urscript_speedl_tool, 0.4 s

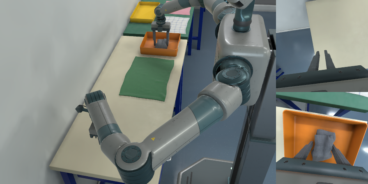R 100 1074 1803, 0 100 0, 97 0 -23, 81. L -204 957 788, 0 100 0, 22 0 97, 22. Base. Camera 1949, -4 64 76, 100 6 0

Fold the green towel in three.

speedl(in_tool([-0.002, 0.001, -0.168, 0.00, 0.00, 0.00]), a=5) # right
rq_move(5) # right
speedl(in_tool([0.000, 0.000, 0.000, 0.00, 0.00, 0.00]), a=5) # left
rq_move(211) # left
set_base([0.000, 0.000, 0.000])
